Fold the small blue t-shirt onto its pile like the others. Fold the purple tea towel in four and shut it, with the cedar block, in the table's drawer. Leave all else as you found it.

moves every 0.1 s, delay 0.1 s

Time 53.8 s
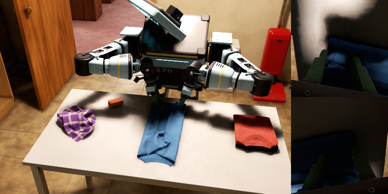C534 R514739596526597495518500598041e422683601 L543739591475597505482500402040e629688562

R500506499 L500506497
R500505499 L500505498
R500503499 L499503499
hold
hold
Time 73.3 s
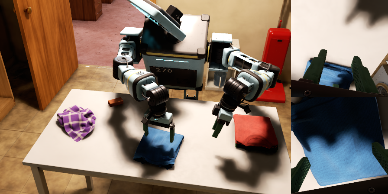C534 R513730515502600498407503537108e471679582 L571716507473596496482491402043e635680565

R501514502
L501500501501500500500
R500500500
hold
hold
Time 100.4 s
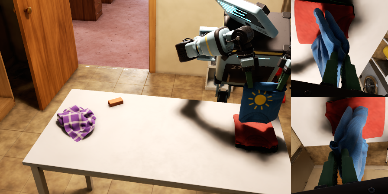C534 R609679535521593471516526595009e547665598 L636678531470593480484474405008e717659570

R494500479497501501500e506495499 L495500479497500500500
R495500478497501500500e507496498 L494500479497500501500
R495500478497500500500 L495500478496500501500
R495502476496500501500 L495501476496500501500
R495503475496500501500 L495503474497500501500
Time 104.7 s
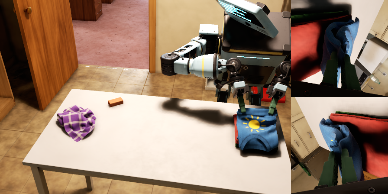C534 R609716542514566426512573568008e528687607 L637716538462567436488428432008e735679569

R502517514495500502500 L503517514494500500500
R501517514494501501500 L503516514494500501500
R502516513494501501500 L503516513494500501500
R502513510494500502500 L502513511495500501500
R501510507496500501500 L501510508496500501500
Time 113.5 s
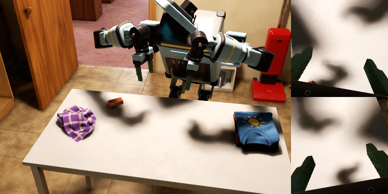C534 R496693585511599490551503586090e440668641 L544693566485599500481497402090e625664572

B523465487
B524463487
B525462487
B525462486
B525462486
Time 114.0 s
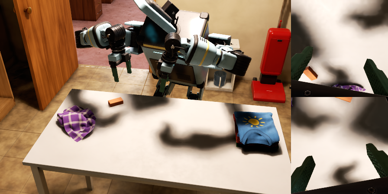C534 R468693583511599490555503584090e415668643 L515693563485599501477497403090e596664564

B525463486
B525463487
B524464487
B523465487
B522467488
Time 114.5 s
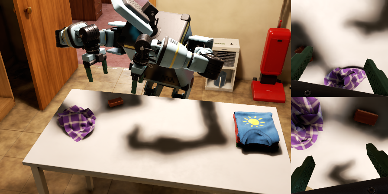C534 R439693583510599489559503581090e388668645 L485693560485599501472497404090e565664557

B520470489
B519472490
B516475491
B514479493
B512483494
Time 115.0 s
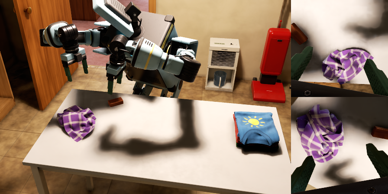C534 R415693584510599489562503578090e367668649 L460693560485599502468497405090e541664553

B509486495
B507490496
B504494498
hold
hold
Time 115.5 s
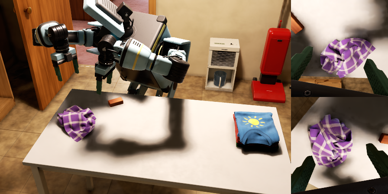C534 R405693585510599489564503577090e358668650 L449693560485599502466497406090e530664552

hold
hold
hold
hold
hold
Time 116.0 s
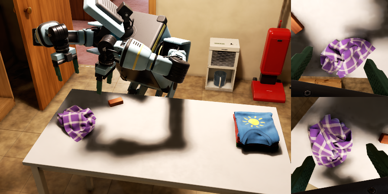C534 R405693585510599489564503577090e359668650 L450693560485599502466497406090e531664552

R504501500500505500494 L495502492500499500494
R509503499499510500485 L490505484500497500484
R513506498499514500500 L486509478501496499500
R515508497499516499490 L483511475501495499491
R516510495498518499500 L481513474501494500500
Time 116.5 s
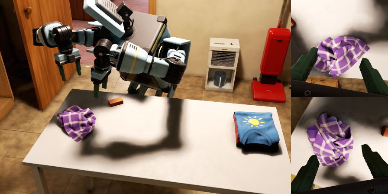C534 R410695585508599486575504566068e359667649 L445696552486599503471498404067e527665552

R516512494499519499490 L481514476500494500490
R516512493499518499500 L481515479500495500500e483502503
R516513492499518500493e508498491 L481515481501495500493e483502503
R516514491498518499500e509497490 L481515483501495500500e480506503
R517515489498518499496 L480517486500495500495
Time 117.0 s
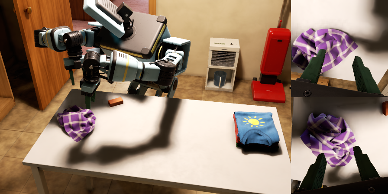C534 R419701581503598481593504536048e363667645 L435704540486599503481500402048e517668553

R518517486498518498500 L478519487500496500500
R520518482498518498496 L477519488500497500496
R519520479498518498500 L478521489500497500500
R518523479497518498496 L480523491500496500495
R514526482497518498500 L484525493500496500500
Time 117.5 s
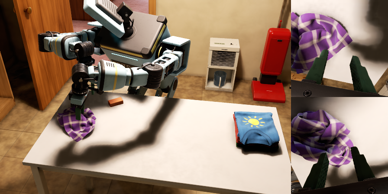C534 R429711572499597477600502502036e370669636 L423715534487599503487502401034e504673556

R509529486497516498500 L488527495500497501500
R504536490498510499500e505514492 L492532497
R501541494 L496536498
R499537497 L498533500e502513498
R498529498500500500500 L500525500e502509498
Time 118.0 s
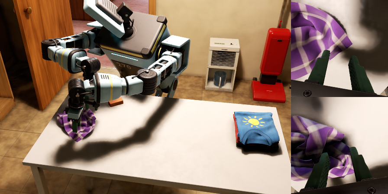C534 R432730566496597475599500483036e374677630 L419732532486599503491502400034e498682557

R498515499 L500513500
R500505500
hold
hold
R501502500 L500501501
R502504500 L500504501
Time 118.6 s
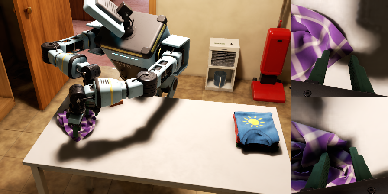C534 R432736566496597475598500483036e374681630 L419737532486599503491501400034e499685557

R502507500 L500507500500500499500
R502508500 L500508500
R500508500 L500507500
R499508500 L501507500
R498507500 L501506500
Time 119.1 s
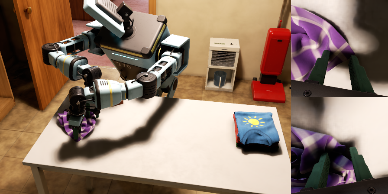C534 R433740566496597475598500483036e375683629 L419740532487599503491501400034e498687557

R498505500 L501505499
hold
hold
R500500500
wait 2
R500501500 L499501501
R500502499 L499502501
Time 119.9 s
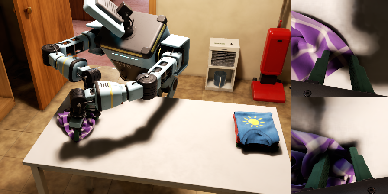C534 R432742566496597475599500483036e374684629 L419742532487599503491501400034e499688557

R500503499 L500503500
R500503499 L500503499
R500503500 L500503500
R500503500 L499503500
hold
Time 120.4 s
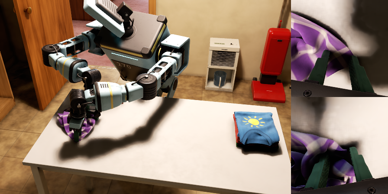C534 R432743566496597475599500483036e374685629 L419743532487599503491502400034e498689557

L499503500
R499503499500500500500
R499503499500500500496 L500503500500500500493
L500503501
R498502500500500500495 L500503502500500500490
R497503500 L500503502
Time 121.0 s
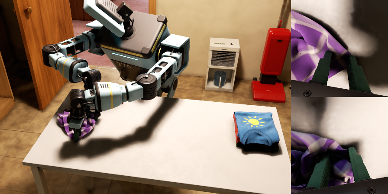C534 R432743566495597474598500483032e374685629 L419744532487599502491501400027e498689557

R497503500500500499493 L500503502500500500497
R496503501 L500503503
R497503501500500500497 L500503503500500500496
R497503500 L500503503
R497503500500500500495 L500503502501500500495
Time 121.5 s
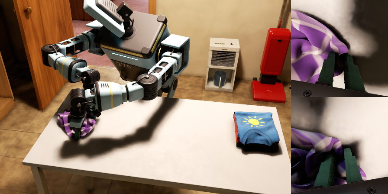C534 R430743566495596474599500483017e373685630 L419744533487599502491501400016e499689556

R496503500 L500503502
R496503500501500499497 L500503502500500500497
R496503500 L500503503
R496503500500501500497 L500503503500500500497
R496503501 L500503503
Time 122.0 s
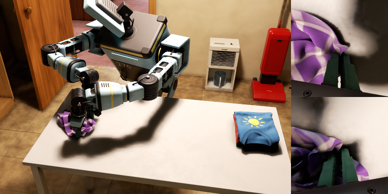C534 R429743566496597475599500483009e372685631 L419744535486599502491501400006e500689556

R496504501 L500504502
R496504501 L500503503
R496503500 L500503503
hold
hold
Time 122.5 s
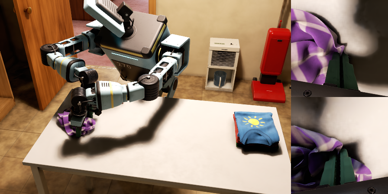C534 R428743566496596474598500482005e371685631 L419743536486599502491501400002e501689556

L500504501
hold
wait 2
R498494501501499501500 L502494499501499500500
R497484501501497501500 L504484498501498500500
R497474500500496500500 L507473496501497501500
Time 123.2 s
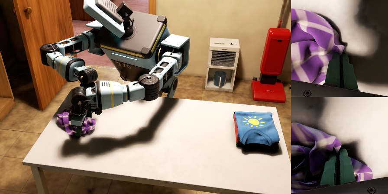C534 R427741567495597475599501484005e371684632 L420742536486599502492501400002e501688556

R496468501500496501500 L510467497501496501500
R496467501500496501500 L512466496501496501500
R497469500500496501500 L512468496502495502500
R496470499500493501500e500481505 L514470496502491502500e518483496
R497472499500490501500e500483504 L516472496501486502500
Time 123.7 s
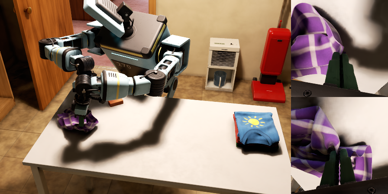C534 R425724567496597474600502492005e370677633 L425724534483598503501504400002e507681554

R496473499500489501500 L519473497501484502500
R496475499500488501500 L521475497502483502500
R496476498500487501500 L523476497502482502500
R495476497499487502500 L524476497501482502500
R495476497499488501500 L525477498501482502500
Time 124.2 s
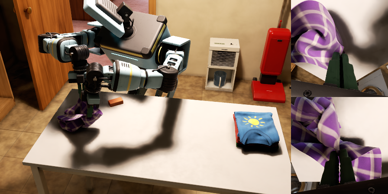C534 R423710566500597474599504514005e370670635 L437710532478598499532506406002e520674551

R496478498500488501500 L526478498502482502500
R497479498499488501500 L525479498502483503500
R498479497499488501500 L524479499501483503500
R498479497499488502500e503488502 L522479500501482502500
R499480498500488502500e504489501 L520480500501482502500
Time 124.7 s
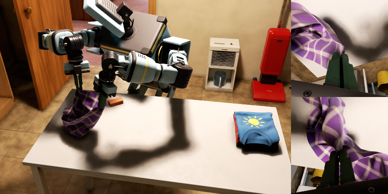C534 R421698564504596473593507537005e370666636 L450698531475597493561510422002e534670550

R500480498499488501500 L519480500502483502500
R501481497499488501500 L517481501502483503500e516489504
R501480496498488502500 L516481501502482503500
R502481495498488502500 L516481501502482503500
R502482494499488501500 L515482501502482503500
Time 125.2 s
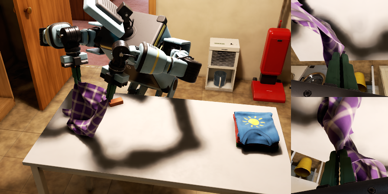C534 R421687562507596472582510557004e373662636 L460687531473595487583516447002e544664552

R502483494499489501500 L514483501502483503500
R502483494498489501500 L513483501502483503500
R502484494498489502500 L512484502502483503500
R502488495499491502500 L509487502502486502500
R501492496499493501500 L507491501501490501500
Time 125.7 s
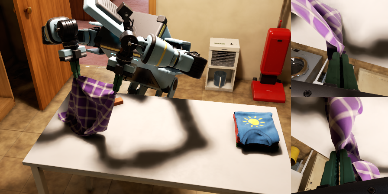C534 R422678559511595472567514573004e378658634 L467678532473594482594523477002e549661554

R500496498
R500498499 L501499500500498500500
hold
hold
hold
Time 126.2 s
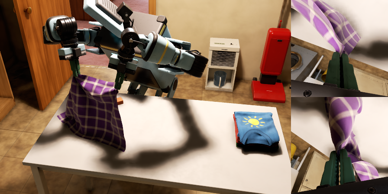C534 R422676558512595472564514575004e379657633 L468676532473594480596524484002e550659555

hold
hold
hold
hold
hold
